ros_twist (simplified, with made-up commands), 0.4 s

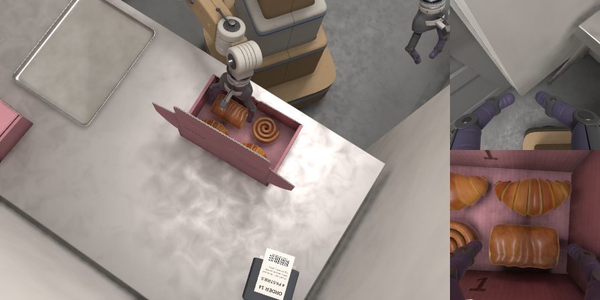R 402 -328 56, 17 -21 -96, -76 -64 1, 110, tips 0 -64 146, 0 63 147. L 462 212 129, 55 0 -84, 1 -100 0, 26, tips 0 22 146, 0 -21 146. Base. Camera 786 -468 1360, -21 7 -98, 33 94 -1

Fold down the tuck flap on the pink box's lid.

right_twist: {linear: {x: 0.011, y: -0.012, z: 0.161}, angular: {x: 0.00, y: 0.00, z: 0.00}}
right_gripper: {position: 0.081}
right_thumb: {thumb_x: 0.000, thumb_y: 0.035, thumb_z: 0.000}
right_index: {index_x: 0.000, index_y: -0.044, index_z: 0.000}
left_twist: {linear: {x: 0.000, y: 0.000, z: 0.000}, angular: {x: 0.00, y: 0.00, z: 0.00}}
left_gripper: {position: 0.026}
left_thumb: {thumb_x: 0.000, thumb_y: 0.000, thumb_z: 0.000}
left_index: {index_x: 0.000, index_y: 0.000, index_z: 0.000}
cmd_vel: {linear: {x: 0.000, y: 0.000}, angular: {z: 0.000}}
